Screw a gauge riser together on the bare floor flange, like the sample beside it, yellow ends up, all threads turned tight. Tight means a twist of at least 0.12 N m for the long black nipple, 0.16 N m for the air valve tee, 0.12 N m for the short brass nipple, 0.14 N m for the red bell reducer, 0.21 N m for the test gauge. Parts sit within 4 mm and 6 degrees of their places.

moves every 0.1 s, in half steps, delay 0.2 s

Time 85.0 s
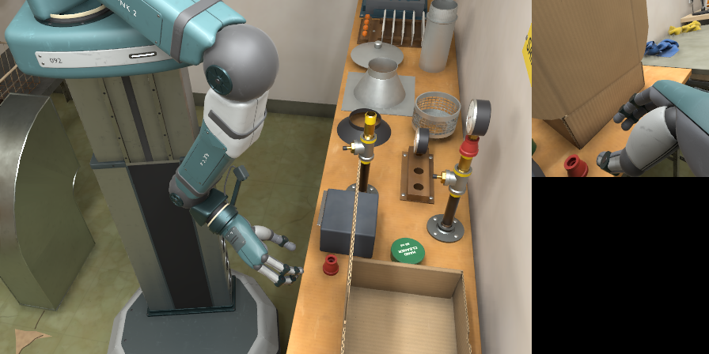C545 R503696391579560511514500401044t515517624i521577626m504576625e488588390

hold
R500500500
R499508502e500508500
R500522500e500522500
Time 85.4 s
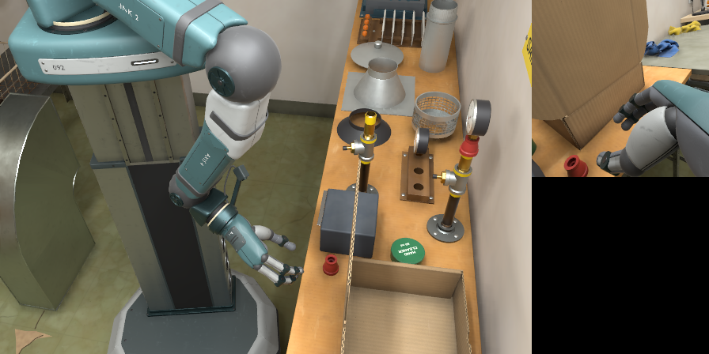C545 R503696391579560511514500401044t515517624i521577626m504576625e489588389

R500536500e500536500
R500544500e500544500
R500544500e500544500
R500534500e501534498
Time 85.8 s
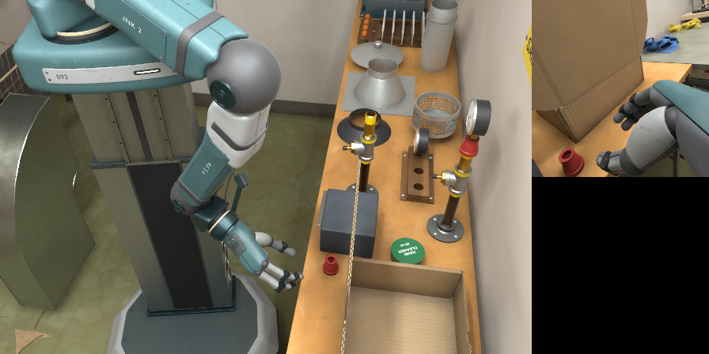C545 R503702391579560511514500401044t515517624i521577626m504576625e489593390

R500518500
hold
hold
hold
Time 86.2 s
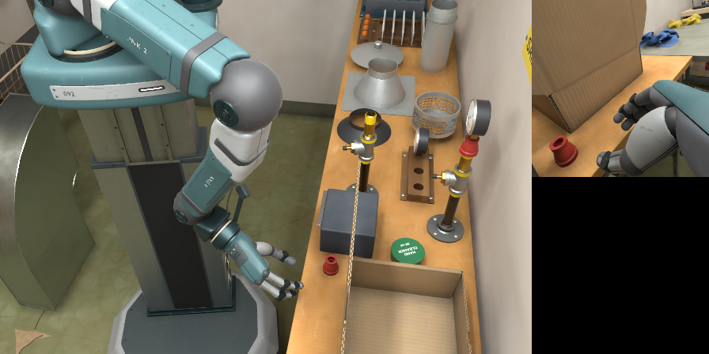C545 R503708391579560511514500401044t515517624i521577626m504576625e489601389

hold
R519488511500494500500
R540478523500488500500
R549484525500486500500
R546492523502488501500
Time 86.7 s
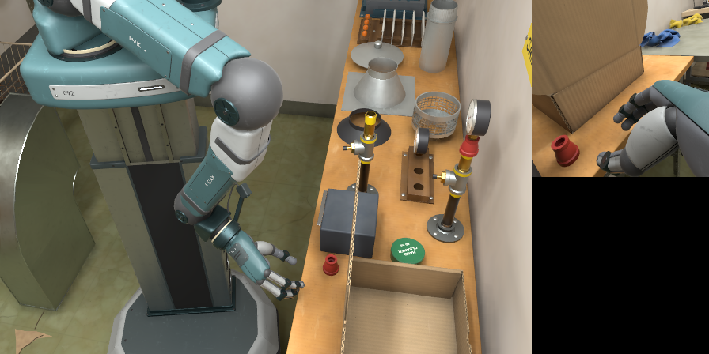C545 R504707392579560513516500401044t515517624i521577626m504576625e490599391

R527498515
R509500505501498498500
hold
hold
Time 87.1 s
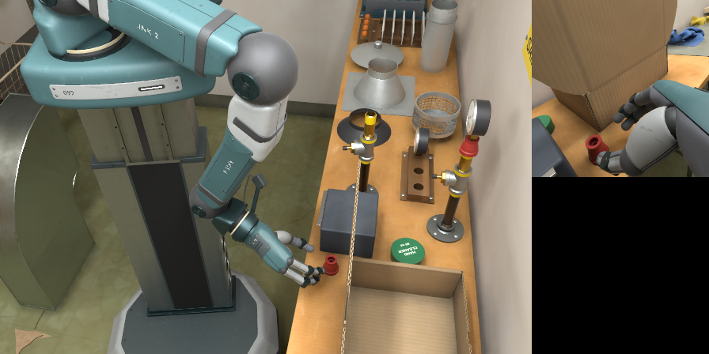C545 R513704397577560520525500403044t515517624i521577626m504576625e495594396

R510506503500496500500
R523514506500494500500
R526518509500494500500
R526518509500494500500
